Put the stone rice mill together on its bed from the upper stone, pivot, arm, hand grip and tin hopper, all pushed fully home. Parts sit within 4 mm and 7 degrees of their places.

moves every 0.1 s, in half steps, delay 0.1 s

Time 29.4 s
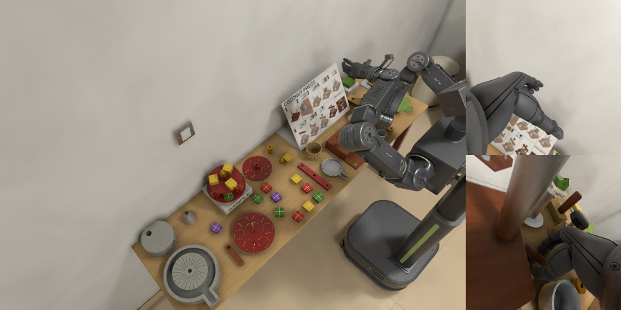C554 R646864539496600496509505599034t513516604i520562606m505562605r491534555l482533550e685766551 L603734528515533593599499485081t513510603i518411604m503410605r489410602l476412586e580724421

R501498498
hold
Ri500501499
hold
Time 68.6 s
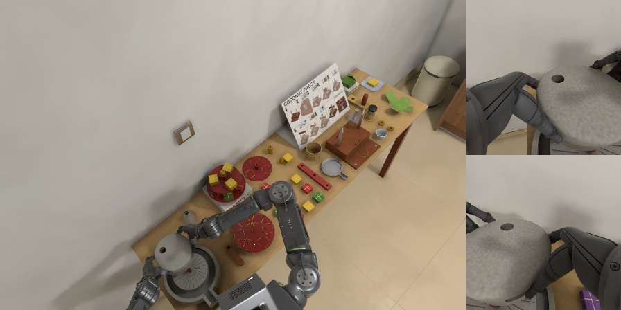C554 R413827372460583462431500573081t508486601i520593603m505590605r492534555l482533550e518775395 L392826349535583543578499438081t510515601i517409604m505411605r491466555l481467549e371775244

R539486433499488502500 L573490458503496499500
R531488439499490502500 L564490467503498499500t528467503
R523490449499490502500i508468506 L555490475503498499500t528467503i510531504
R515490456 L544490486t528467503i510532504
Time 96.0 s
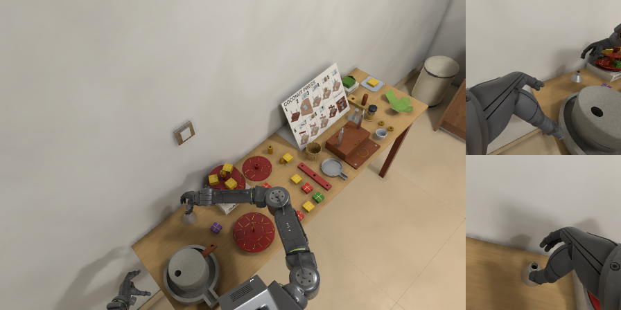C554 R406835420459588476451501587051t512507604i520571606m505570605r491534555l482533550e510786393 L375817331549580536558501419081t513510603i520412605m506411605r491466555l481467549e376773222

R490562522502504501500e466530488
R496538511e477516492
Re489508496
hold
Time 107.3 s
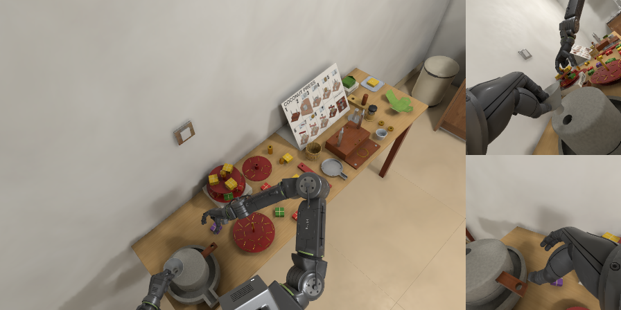C554 R439818386458580457428500569054t513506605i520573605m505573605r492534556l482532550e540748388 L403817336515580558481560423000t513468604i520459605m505457606r491464547l482465543e375777223

L501512498
R504498497
hold
hold
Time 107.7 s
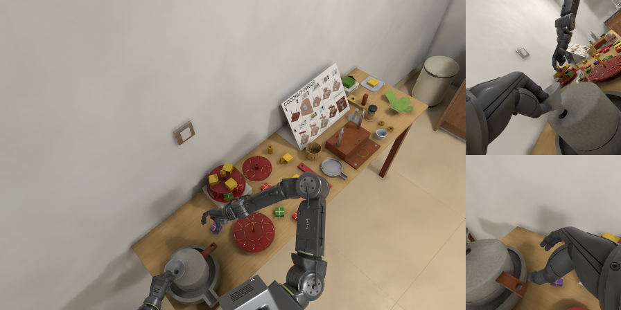C554 R439818386458580457428500569054t513506605i520573605m505573605r492534556l482532550e540748388 L403819336515580558480560422000t513468604i520459605m505457606r491464547l482465543e375778223

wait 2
L500502500499500497500
L499506502
L498510504498500495500
L501510503
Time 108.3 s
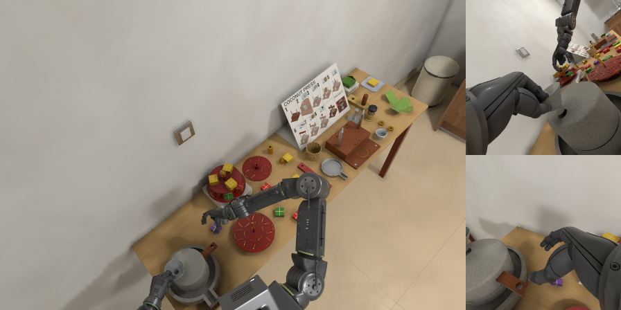C554 R439818386458580457428500569054t513506605i520573605m505573605r492534556l482532550e540748388 L402820337516580558481560422000t513468604i520459605m505457606r491464547l482465543e375779224

L502510501
L500510500
L501512498
L501510498
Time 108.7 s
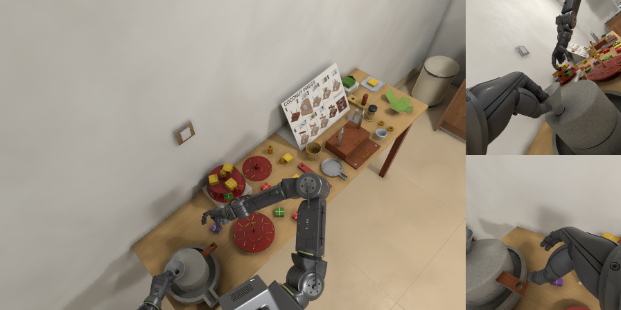C554 R439818386458580457428500569054t513506605i520573605m505573605r492534556l482532550e540748388 L402822337517580557482560422000t513468604i520459605m505457606r491464547l482465543e375780224

L504512497
L504510497
L502510496
L501510498
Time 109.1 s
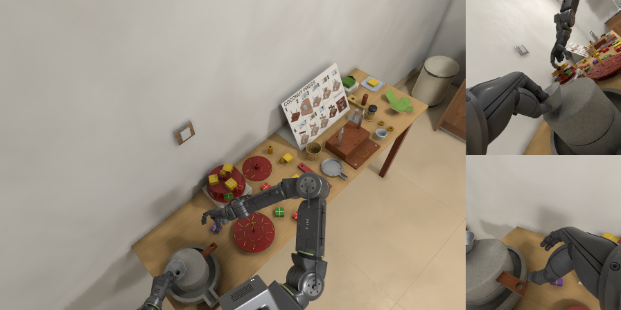C554 R439818386458580457428500569054t513506605i520573605m505573605r492534556l482532550e540748388 L402824337517580557482560422000t513468604i520459605m505457606r491464547l482465543e375782224

L501512498
L503512499
L503512499
L501510498
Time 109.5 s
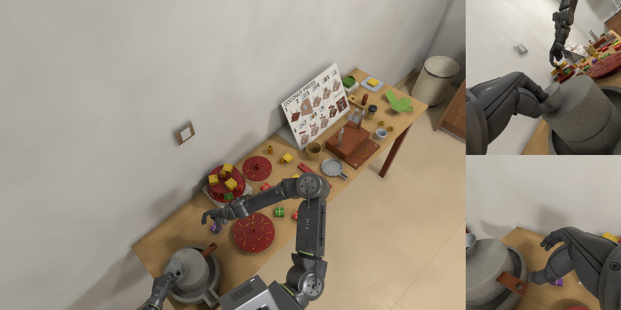C554 R439818386458580457428500569054t513506605i520573605m505573605r492534556l482532550e540748388 L402826337517580557482560422000t513468604i520458605m505457606r491464547l482465543e375784224

L503498499
Lt504485494i497509496m500508495
L502498501
hold
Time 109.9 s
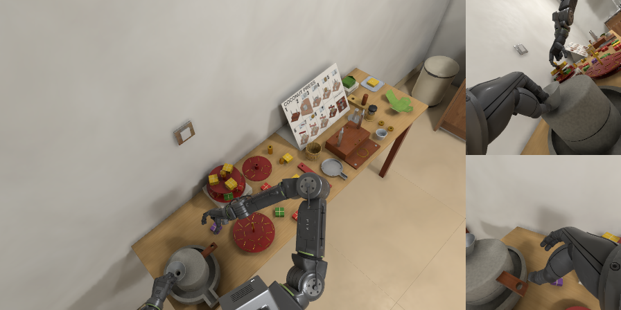C554 R439818386458580457428500569054t513506605i520573605m505573605r492534556l482532550e540748388 L402826337517580557482560422000t513468604i521459605m506457605r491464547l482465543e375784224

Lt503484494m498505497
hold
hold
hold
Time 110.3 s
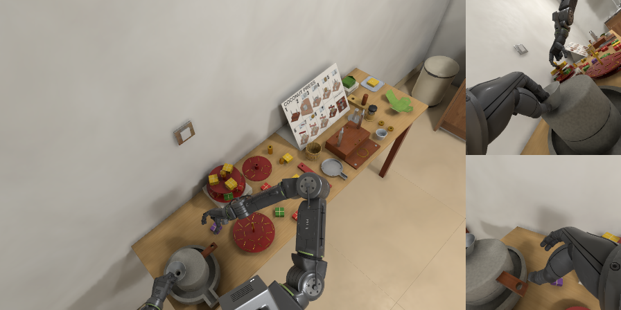C554 R439818386458580457428500569054t513506605i520573605m505573605r492534556l482532550e540748388 L402826337517580557482560422000t513468604i521459605m506457605r491464547l482465543e375784224

Lm499507496
hold
hold
L502498501e502506501
Le503510499
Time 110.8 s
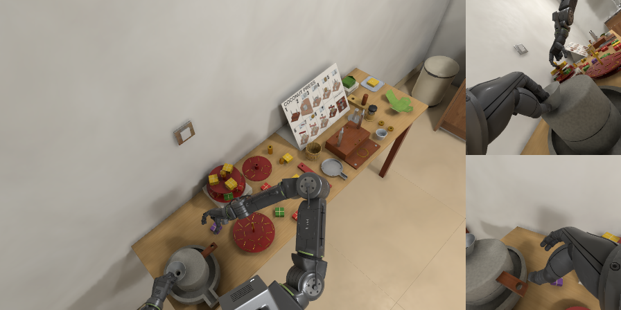C554 R439818386458580457428500569054t513506605i520573605m505573605r492534556l482532550e540748388 L402826337517580557482560422000t513468604i521459605m506457605r491464547l482465543e375784224

hold
L501498498e506516494
Le507522495
hold
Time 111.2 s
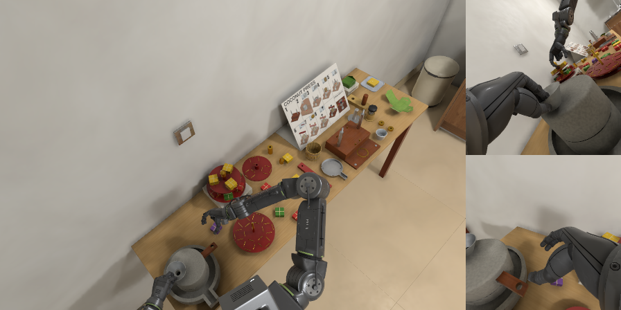C554 R439818386458580457428500569054t513506605i520573605m505573605r492534556l482532550e541749389 L402826337517580557482560422000t513468604i521459605m506457605r491464547l482465543e376787223

Le507528492
Re496500503 Le509538491
Le515554490
L501500498501498498500e517558489
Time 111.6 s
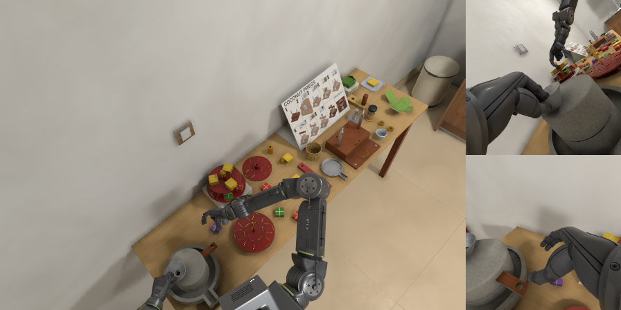C554 R439818386458580457428500569054t513506605i520573605m505573605r492534556l482532550e541749389 L403826337517580557482559422000t513468604i521459605m506457605r491464547l482465543e377792222

R503498499 Lt502489496i497506498m499505498e516548493
R507490504 Lt501497499i499502499m500501499
R513480509500502500500e517492494 L501498498t500501500i501500500m500499500
R524464518501504498500e535498490 Lt500501500i501499500m500499500
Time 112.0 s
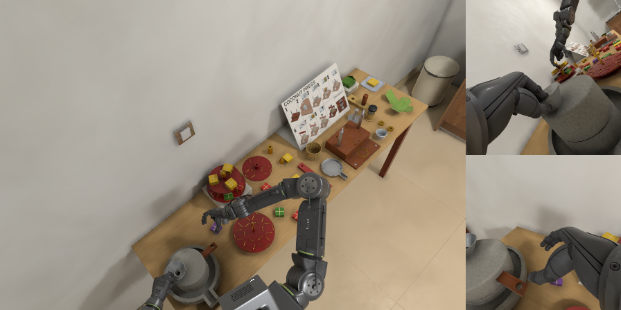C554 R439817387458580457428500569054t513506605i520573605m505573605r492534556l482532550e542747388 L402826337518580557483560422000t513469604i520459605m505456605r491464547l482465543e379798221

R537448525503506499500e557508488 L502494496t500501500i501497500m500498500
R546432532503508499500e576524487 L500486491t500502500i501494501m500497500
R551424535503508499500e582544488 L499476486t500506500i501490500m500493500r500500501l500500501
R550426534502506496500e574554490 L497464480t500511500i501481500m500488500r500501504
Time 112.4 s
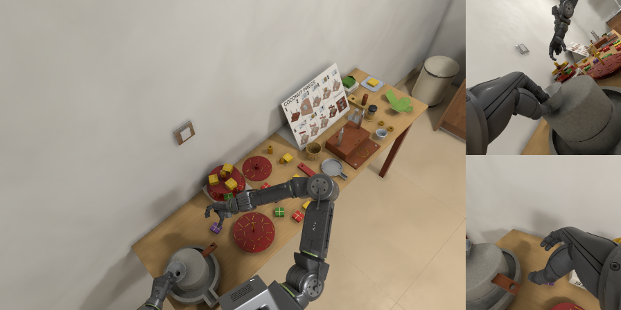C554 R445807392457581460431499573054t513506605i520573605m505573605r492534556l482532550e554751386 L402825336517580557483560422004t513472605i521457606m506453605r491464547l482465543e379796219

R545436529502506496500e552550492 L496450475t500515500i501481499m500484500r500501503l500502504
R533454523e533532493 L491436475498498499500t500517500i499483500m500483500r500501505l500501503
R522470514e521520495 L487426477496494495500t500513500i498486500m500486500r500500503l501502503
R511484506500502500500 L479428484490486485500t500506500r500500503l501501502
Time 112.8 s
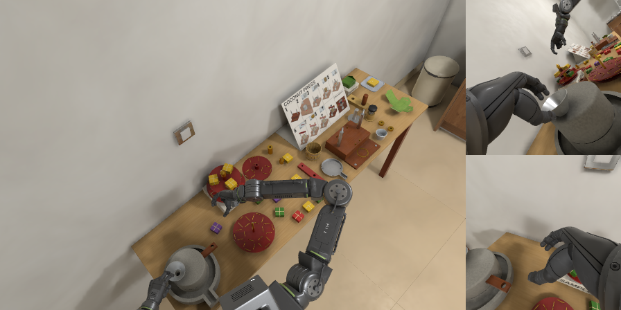C554 R453796398457582462434500575054t513506605i520573605m505573605r492534556l482532550e562759384 L401815332517580557484559421042t513489605i521435606m506434605r492465552l481467547e380790215

L471436491484476475500l501501502
L462450499478466465500r500500502
L454460505472460460500l500500501
L450466504469456456500r500501501
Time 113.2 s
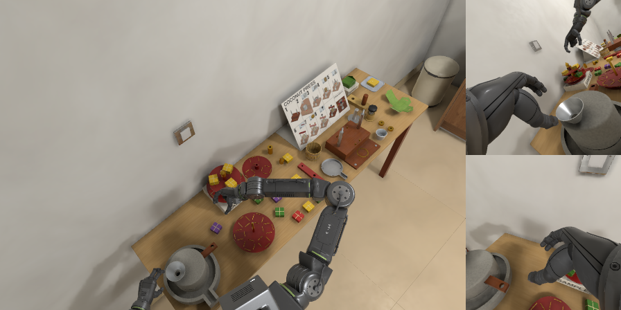C554 R454795398457582462434500575054t513506605i520573605m505573605r492534556l482532550e563759384 L395805331522583551506551414052t513493605i520429606m506429605r492465554l482468549e379786215

L448468503470454454500l500500501
L447470505470452454500r500501501l500499501
L449472506469452456500
L452474504470456459500
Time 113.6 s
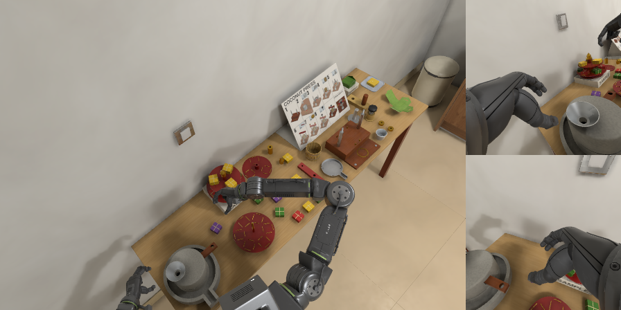C554 R454795398457582462434500575054t513506605i520573605m505573605r492534556l482532550e563759384 L386799331533584543543527414052t513493605i520428606m506429605r492466555l482467550e377787220

L460478503475462463500
L471484502481472472500
L482488499487482482500
hold
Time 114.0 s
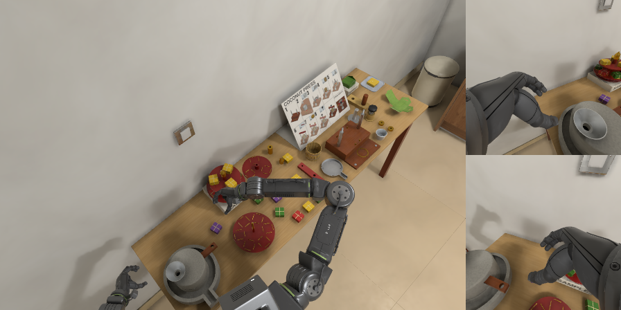C554 R454795398457582462434500575054t513506605i520573605m505573605r492534556l482532550e563759384 L379796332542582538564503423052t513493605i520428606m506429605r492467556l482467550e375786226

L498496499
hold
hold
L501500498
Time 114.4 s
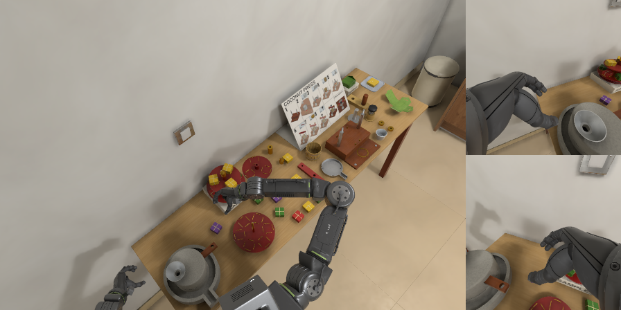C554 R454795398457582462434500575054t513506605i520573605m505573605r492534556l482532550e563759384 L378795332543582538566500425052t513493605i520428606m506429605r492467556l482467550e375786227

hold
hold
hold
L499500497
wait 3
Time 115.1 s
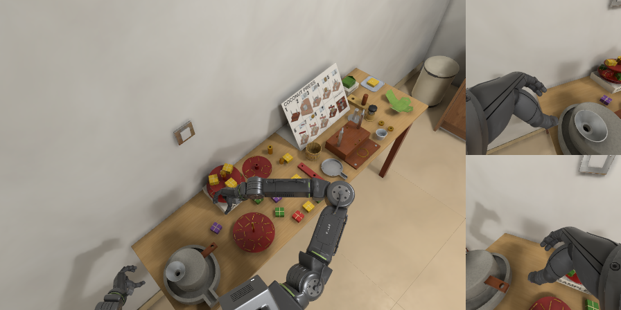C554 R454795398457582462434500575054t513506605i520573605m505573605r492534556l482532550e563759384 L378795332543582538566500425052t513493605i520428606m506429605r492467556l482467550e375786226

hold
B500497500
B500493500
B500487500
B500482500
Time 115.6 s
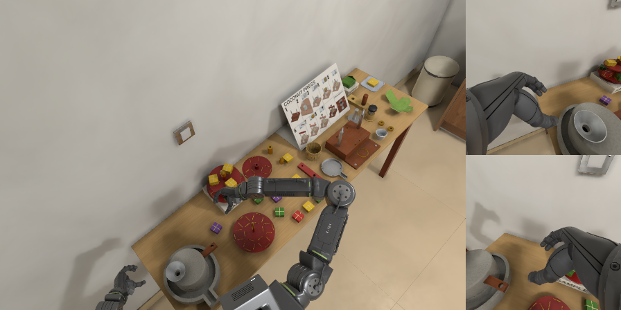C554 R455795400457582462434500575054t513506605i520573605m505573605r492534556l482532550e565759386 L379796334543582538566500425052t513493605i520428606m506429605r492467556l482467550e377786228

B500478500
B500474499
B500469499
B500464500
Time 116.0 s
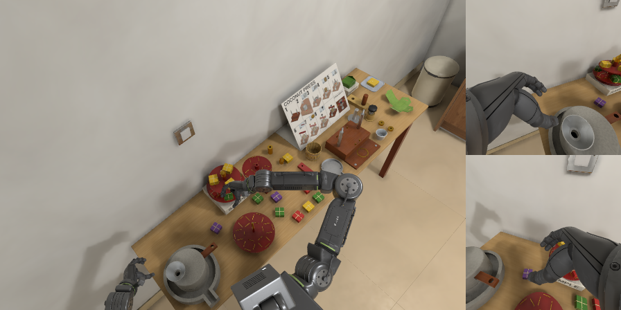C554 R464795407457582462434500575054t513506605i520573605m505573605r492534556l482532550e574759393 L388796341543582538566500425052t513493605i520428606m506429605r492467556l482467550e385786236

B500460500
B500456499
B500452499
B500448499
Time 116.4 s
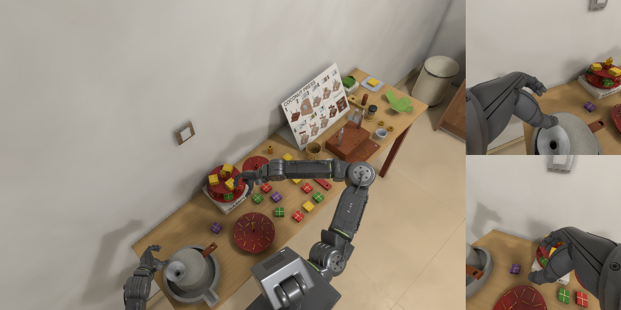C554 R479795420456582463434500576054t513506605i520573605m505573605r492534556l482532550e588759406 L403796354543582538566500424052t513493605i520428606m506429605r492467556l482467550e400786249

B499445499
B499442499
B500439499
B500436499
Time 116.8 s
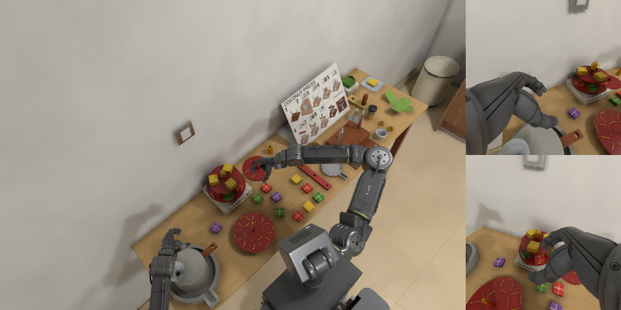C554 R499795437456582463435500576054t513506605i520573605m505573605r492534556l482532550e608759422 L422795371543582538565500424052t513493605i520428606m506429605r492467556l482467550e419786266

B500434499
B500432499
B500430499
B500429499
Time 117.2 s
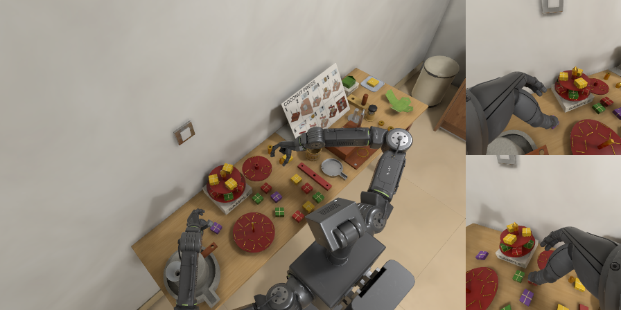C554 R522795457456582463435500576054t513506605i520573605m505573605r492534556l482532550e631759441 L445796391544582537565500424052t513493605i520428606m506429605r492467556l482467550e441786286

B500428499
B500428499
B500427499
B500427499
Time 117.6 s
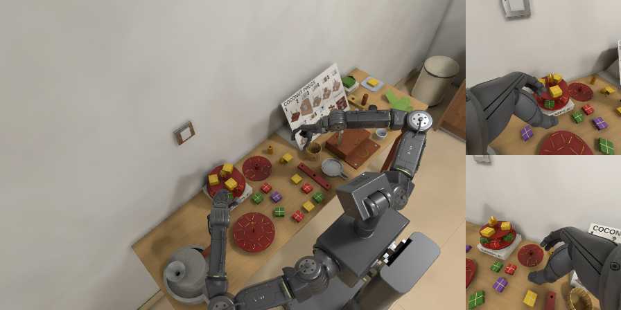C554 R546795478456582463435500576054t513506605i520573605m505573605r492534556l482532550e655759462 L470795412544582537565500424052t513493605i520428606m506429605r492467556l482467550e465786307

B500427499
B500428499
B499429499
B499430499
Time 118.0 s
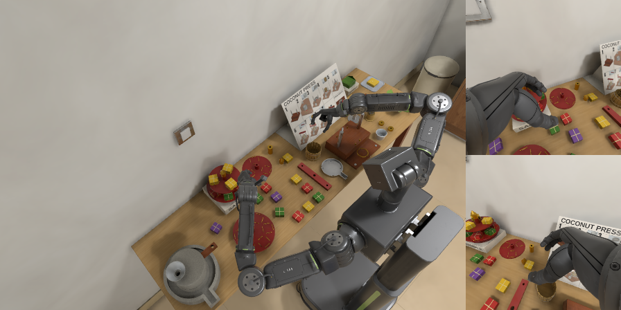C554 R571795499456582463435500576054t513506605i520573605m505573605r492534556l482532550e680759482 L494795434544582537565500424052t513493605i520428606m506429605r492467556l482467550e489786328

R502498496 B500432499
B500434499
B500436499
B500438499
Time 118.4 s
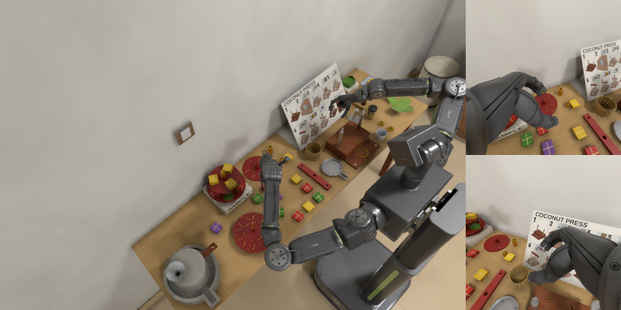C554 R594795518456582463436500576054t513506605i520573605m505573605r492534556l482532550e703759501 L517795453544582537564500424052t513493605i520428606m506429605r492467556l482467550e512786347

B500441500
B500445500
B500448499
B500451499
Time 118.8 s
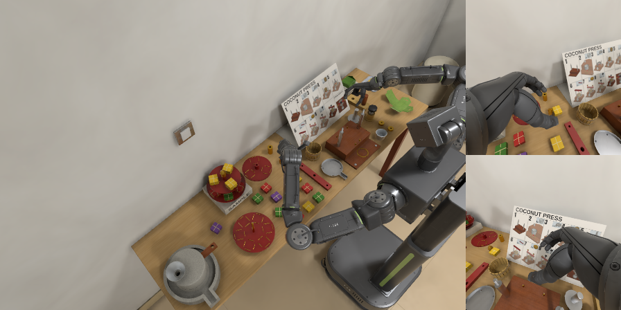C554 R613795534456582463436500577054t513506605i520573605m505573605r492534556l482532550e722759517 L536795469544582537564500423052t513493605i520428606m506429605r492467556l482467550e530786363

B500455499
B500460499
B500464499
B500468500
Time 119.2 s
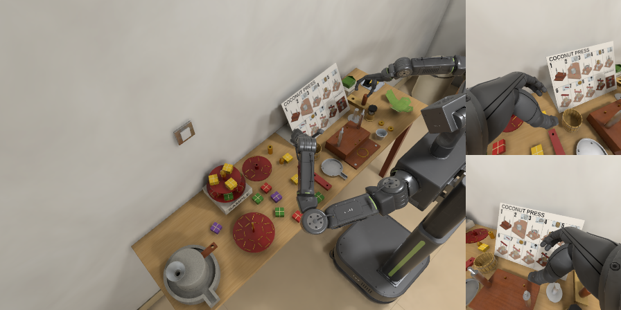C554 R628795546456582463436500577054t513506605i520573605m505573605r492534556l482532550e736759529 L550795481544582537564500423052t513493605i520428606m506429605r492467556l482467550e544786375

B500472500
B500477500
B500482500
B500487500
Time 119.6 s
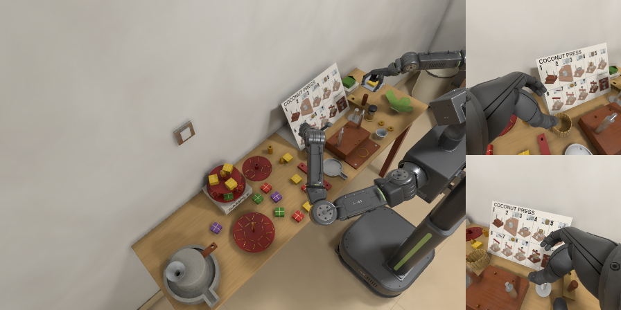C554 R636795552456582463436500577054t513506605i520573605m505573605r492534556l482532550e744759535 L558795488544582537564500423052t513493605i520428606m506429605r492467556l482467550e552786382

B500492500
B500496500
hold
hold
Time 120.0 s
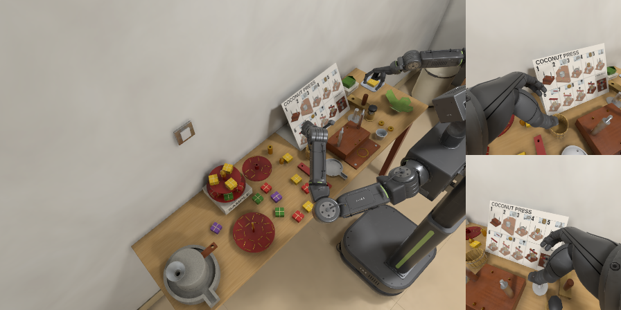C554 R637795554456582463436500577054t513506605i520573605m505573605r492534556l482532550e746759537 L560795489544582537564500423052t513493605i520428606m506429605r492467556l482467550e554786383

hold
hold
hold
R504508505500502500500
R508520511501504498500
